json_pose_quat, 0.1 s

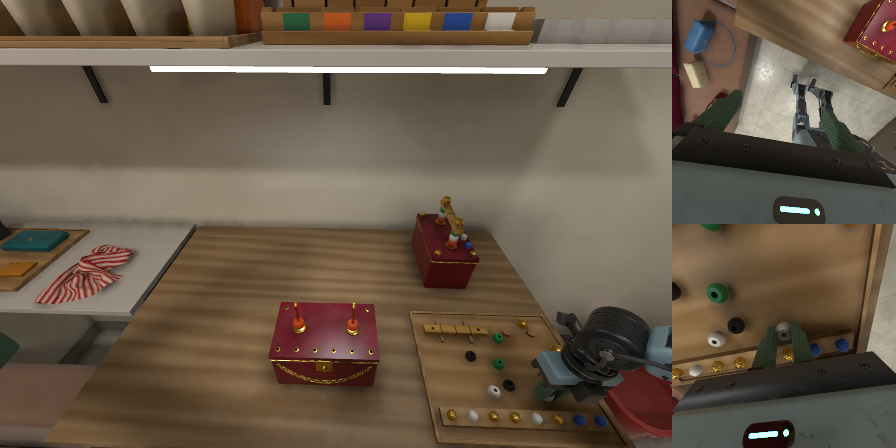R 320 -462 814, 0 0 -100, -15 -99 0, 20. L 289 301 1205, 0 0 -100, 0 -100 0, 110. Base. Head -7 37. Camera 153 -11 1409, 79 -10 -61, -12 -99 0
{"right": {"position": [0.320, -0.462, 0.814], "rotation": [0.001, -0.997, 0.075, 0.001], "gripper": 0.020}, "left": {"position": [0.289, 0.301, 1.205], "rotation": [0.000, 1.000, -0.001, 0.000], "gripper": 0.110}, "base": [0.000, 0.000, 0.000], "head": [-0.121, 0.650]}

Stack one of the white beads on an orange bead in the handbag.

{"right": {"position": [0.324, -0.451, 0.844], "rotation": [0.002, -0.997, 0.074, 0.002], "gripper": 0.000}, "head": [-0.122, 0.650]}
